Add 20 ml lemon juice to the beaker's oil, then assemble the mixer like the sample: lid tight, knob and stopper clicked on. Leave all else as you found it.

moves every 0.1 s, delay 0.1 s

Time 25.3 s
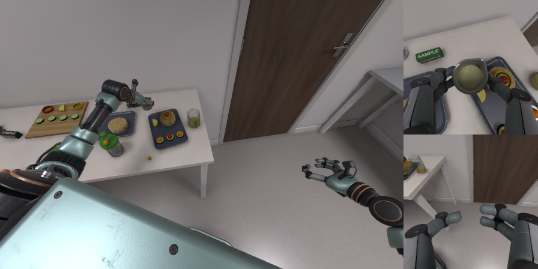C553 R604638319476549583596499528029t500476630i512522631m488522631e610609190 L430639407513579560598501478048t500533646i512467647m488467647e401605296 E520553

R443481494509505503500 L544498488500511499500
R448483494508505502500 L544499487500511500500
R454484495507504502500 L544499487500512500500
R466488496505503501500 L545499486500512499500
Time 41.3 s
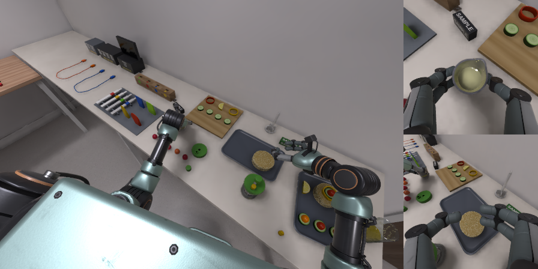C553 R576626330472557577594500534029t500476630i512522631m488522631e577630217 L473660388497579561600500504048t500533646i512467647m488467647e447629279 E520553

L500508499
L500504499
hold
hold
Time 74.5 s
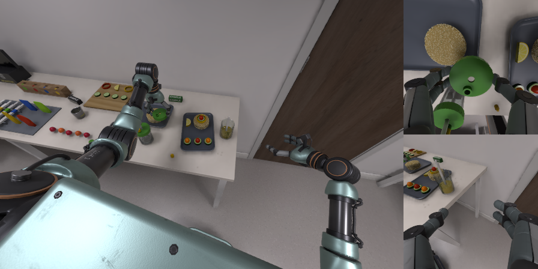C553 R579641347459549577589501546083t500449646i512550647m488550647e575630229 L449647396500600500596500473068t500544645i512459646m488460647e438603318 E520553

R452517530510485507500 L545491496500531500500
R451516531510485507500 L550490494500535500500
R456515528509486506500 L552489494500536500500
R461514525508488505500 L552488493500535500500
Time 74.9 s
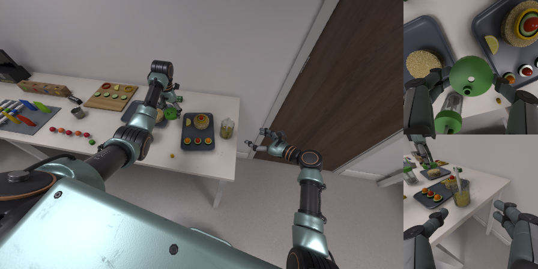C553 R561647358441535573578502562083t500449646i512550647m488550647e568628240 L465644394500600500579500438068t500544645i512459646m488460647e448603318 E520553

R470510518506491503500 L552487492500536500500
R480506511504494502500 L551486491500536500500
R490502504 L552485491500537499500
L552484490500536499500
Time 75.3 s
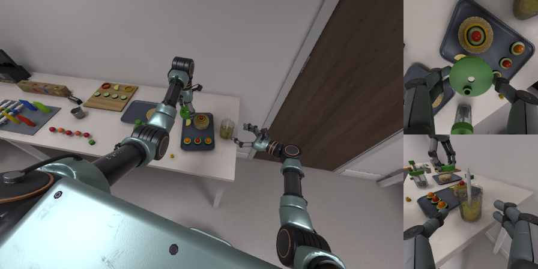C553 R547652366430525567569500572083t500449646i512550647m488550647e564624251 L486640392500600500538500408068t500544645i512459646m488460647e463601318 E520553

R500499498500500500500 L551484489500535500500
R500499499 L550484489500535500500
L544485490500532500500
L539486491500529500500
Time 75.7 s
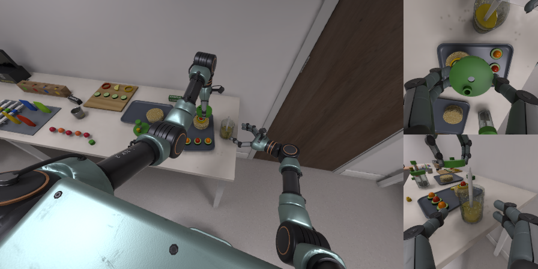C553 R546652367429524566568500573083t500449646i512550647m488550647e564623253 L509633388500600500483500401068t500544645i512459646m488460647e479594317 E520553

L530488492500523500500
L524490493500518499500
L516493494500512499500
L511495496500508499500
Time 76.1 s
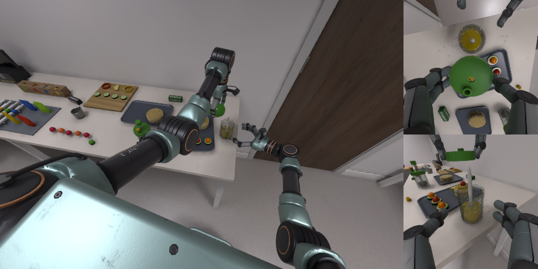C553 R546652367429524566568500573083t500449646i512550647m488550647e564623253 L521629385500600500454500411068t500544645i512459646m488460647e485589316 E520553

L505496498500504500500
hold
L499499498
hold
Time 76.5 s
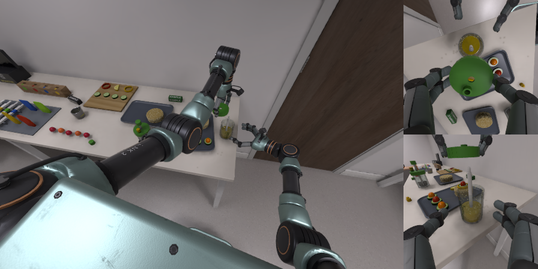C553 R546652367429524566568500573083t500449646i512550647m488550647e564623253 L524628385500600499449499414068t500544645i512459646m488460647e486588316 E520553

hold
hold
hold
hold
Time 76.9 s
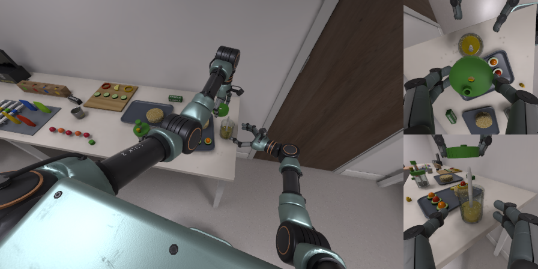C553 R546652367429524566568500573083t500449646i512550647m488550647e564623253 L523628384500600499449499414068t500544645i512459646m488460647e486588316 E520553

hold
hold
hold
hold
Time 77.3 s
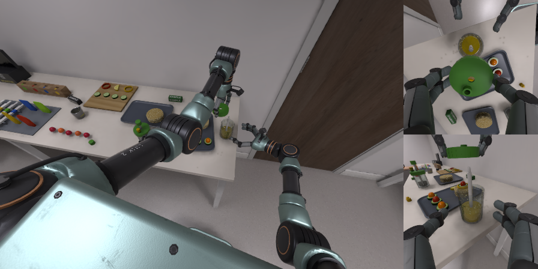C553 R546652367429524566568500573083t500449646i512550647m488550647e564623253 L523628384500600499449499414068t500544645i512459646m488460647e486588316 E520553

hold
R496503503
R491507508
R485510514
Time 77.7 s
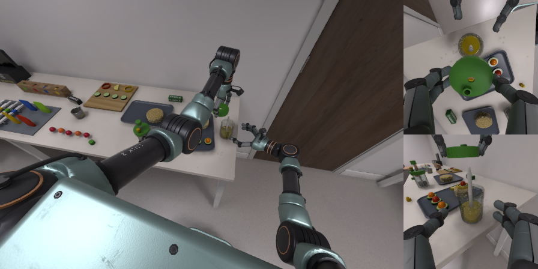C553 R545653368429524566568500573083t500449646i512550647m488550647e564622254 L523628384500600499449499414068t500544645i512459646m488460647e486588316 E520553

R481511518500499500500
R480509517
R483505514500500500500
R487503511
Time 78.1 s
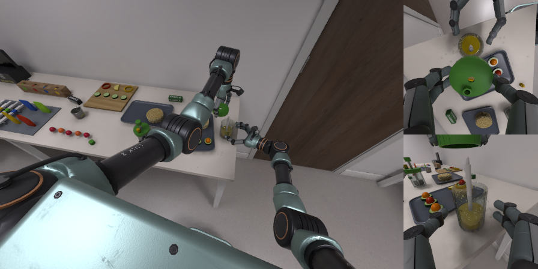C553 R538657374428524566568500574083t500449646i512550647m488550647e562617263 L523628384500600499449499414068t500544645i512459646m488460647e486588316 E520553

R490502508
R494500504
hold
hold
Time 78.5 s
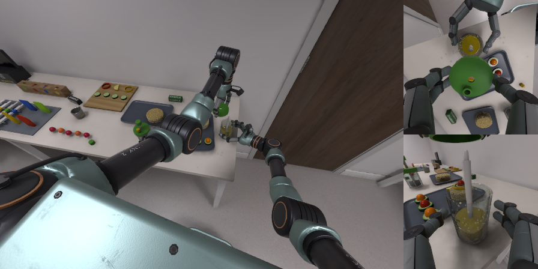C553 R535658378429524566568500573083t500449646i512550647m488550647e562614266 L523628384500600499449499414068t500544645i512459646m488460647e486588316 E520553

hold
R500499498
hold
hold
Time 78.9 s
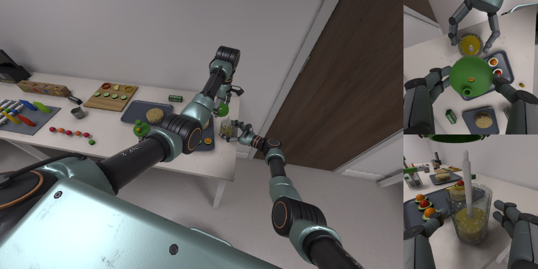C553 R535659378429524566568500573083t500449646i512550647m488550647e562614266 L523628384500600499449499414068t500544645i512459646m488460647e486588316 E520553

hold
hold
hold
hold
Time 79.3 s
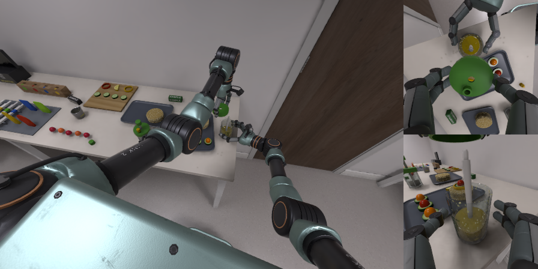C553 R535659378429524566568500573083t500449646i512550647m488550647e562614266 L523628384500600499449499414068t500544645i512459646m488460647e486588316 E520553

hold
hold
hold
hold
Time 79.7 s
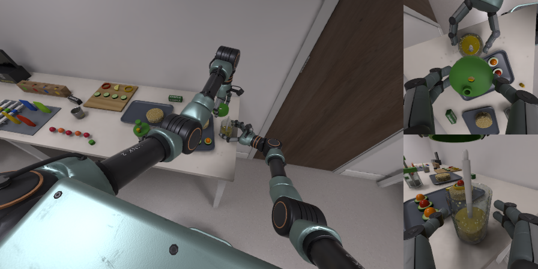C553 R535659378429524566568500573083t500449646i512550647m488550647e562614266 L523628384500600499449499414068t500544645i512459646m488460647e486588316 E520553

hold
hold
hold
Rt500505500i500495500m500496500
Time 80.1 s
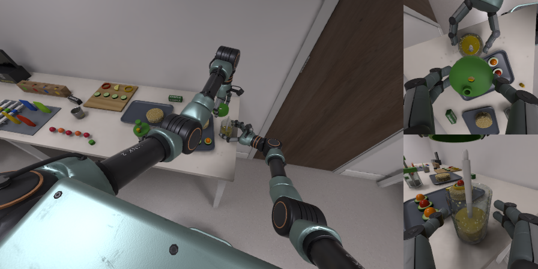C553 R535659378429524566568500573083t500449646i512550647m488550647e562614266 L523628384500600499449499414068t500544645i512459646m488460647e486588316 E520553

hold
Rm500496500
Rt500502500i500495500m500495500
Ri500495500m500495500
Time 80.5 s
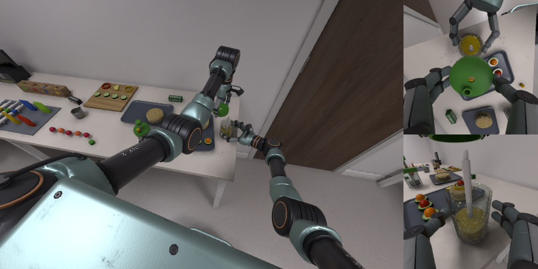C553 R535659378429524566568500573075t500454646i512546647m488546647e562614266 L523628384500600499449499414068t500544645i512459646m488460647e486588316 E520553

Rt500501500i500495500m500495500
Rt500503500i500495500m500495500
Rt500504500i500495500m500495500
Rt500505500i500495500m500495500
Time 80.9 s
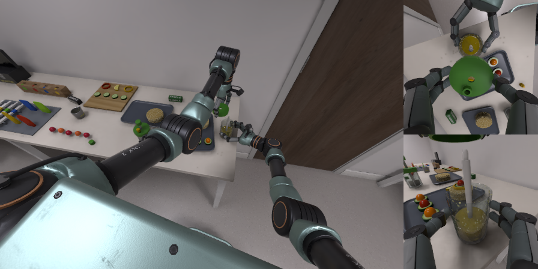C553 R535659378429524566568500573069t500455646i512541647m488541647e562614266 L523628384500600499449499414068t500544645i512459646m488460647e486588316 E520553

Rt500505500i500499500m500500499
Rt500509499i500494499m500494499
Rt500522496i500484497m500484497
Rt500533491i500474494m500473495
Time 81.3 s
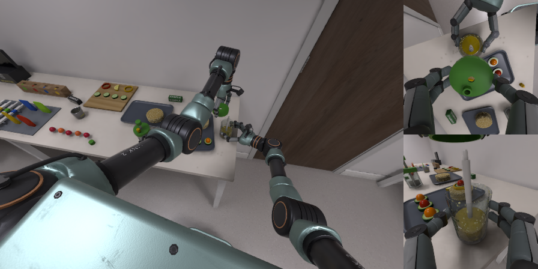C553 R535659378429524566568500573063t500458646i512539647m488539646e562614266 L523628384500600499449499414068t500544645i512459646m488460647e486588316 E520553

Rt500534490i500473493m500473494
Rt500535489i500471493m500471493
hold
hold
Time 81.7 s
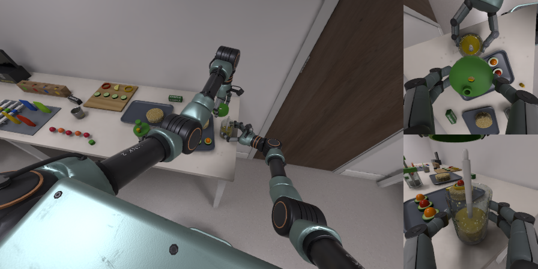C553 R535659378429524566568500573061t500460645i512537646m488538646e562614266 L523628384500600499449499414068t500544645i512459646m488460647e486588316 E520553

Rt500535490
hold
hold
R500497498
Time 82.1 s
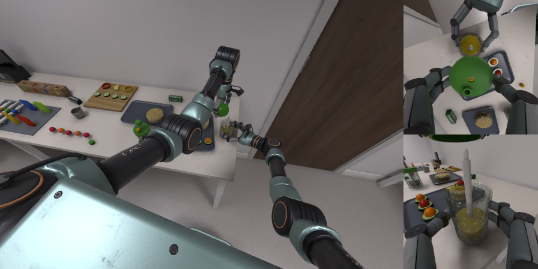C553 R535659378429524566568500573061t500460645i512537646m488538646e562614266 L523628384500600499449499414068t500544645i512459646m488460647e486588316 E520553

hold
hold
R499498498
hold
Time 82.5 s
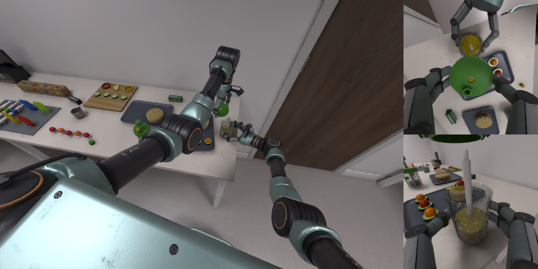C553 R535658378429524566568500573061t500460645i512537646m488538646e562615266 L523628384500600499449499414068t500544645i512459646m488460647e486588316 E520553

L500499498
L506499495501500500500
L513500491
L521501487
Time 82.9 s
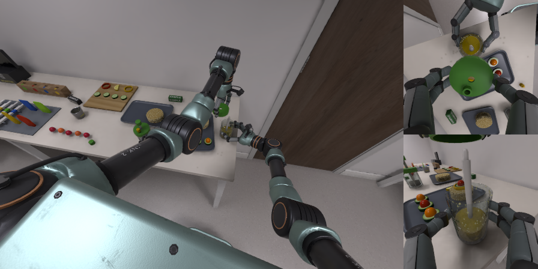C553 R535658377429524566568500573061t500460645i512537646m488538646e562615266 L524628384500600500449500414068t500544645i512459646m488460647e487588316 E520553

L523502486
L519506488501501500500
L512510492
L505513495
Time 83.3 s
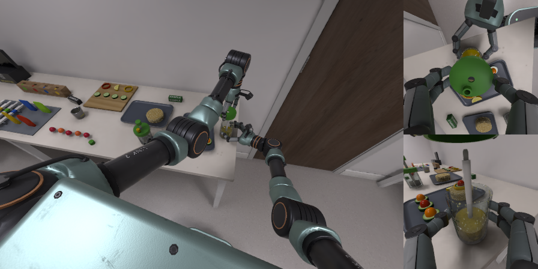C553 R535658378429524566568500573061t500460645i512537646m488538646e562615266 L533629380500600501449500414068t500544645i512459646m488460647e491588313 E520553

L500512498
L499511498
L499509498
L499505499
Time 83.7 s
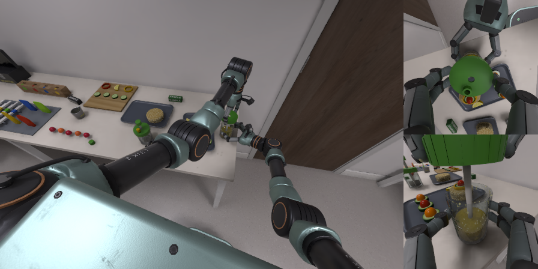C553 R535658377429524566568500573061t500460645i512537646m488538646e562615266 L534635379500600501449501414068t500544645i512459646m488460647e492589311 E520553

hold
hold
hold
L499498498
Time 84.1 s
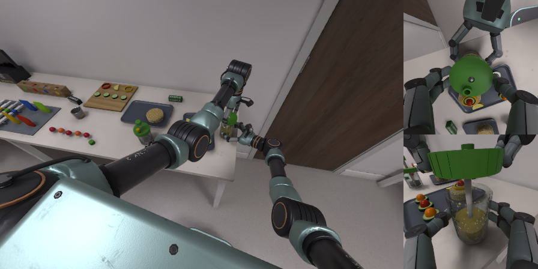C553 R535658377429524566568500573061t500460645i512537646m488538646e562615266 L534637379500600501449501414068t500544645i512459646m488460647e491589311 E520553

hold
hold
hold
hold
